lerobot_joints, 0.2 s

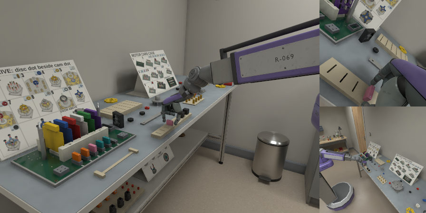R joints 39 72 74 25 -41 -41, 576 -337 35, 0 0 -100, 98 -20 0, 20, tips 15 21 121, 15 75 123, 6 36 87, -8 32 78, -18 32 70. Torso joints 704. Base. Camera 336 520 394, 30 -90 -32, -95 -32 2
{"j1.pos": 38.6, "j2.pos": 72.2, "j3.pos": 74.2, "j4.pos": 25.0, "j5.pos": -40.9, "j6.pos": -41.3, "grip.pos": 21, "thumb_x.pos": 15.1, "thumb_y.pos": 20.6, "thumb_z.pos": 121.5, "index_x.pos": 15.4, "index_y.pos": 74.7, "index_z.pos": 122.8, "middle_x.pos": 6.3, "middle_y.pos": 36.1, "middle_z.pos": 87.1, "ring_x.pos": -8.4, "ring_y.pos": 31.7, "ring_z.pos": 78.0, "little_x.pos": -18.2, "little_y.pos": 32.0, "little_z.pos": 70.3, "t1.pos": 704.4, "forward.pos": 0.0, "left.pos": 0.0, "turn_left.pos": 0.0}

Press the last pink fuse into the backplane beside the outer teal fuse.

{"j1.pos": 38.6, "j2.pos": 72.0, "j3.pos": 75.3, "j4.pos": 25.1, "j5.pos": -40.7, "j6.pos": -41.4, "grip.pos": 16, "thumb_x.pos": 15.0, "thumb_y.pos": 24.3, "thumb_z.pos": 121.5, "index_x.pos": 15.4, "index_y.pos": 71.9, "index_z.pos": 122.8, "middle_x.pos": 6.3, "middle_y.pos": 36.4, "middle_z.pos": 86.7, "ring_x.pos": -8.4, "ring_y.pos": 31.6, "ring_z.pos": 77.6, "little_x.pos": -18.0, "little_y.pos": 32.1, "little_z.pos": 70.6, "t1.pos": 704.4, "forward.pos": 0.0, "left.pos": 0.3, "turn_left.pos": 0.0}
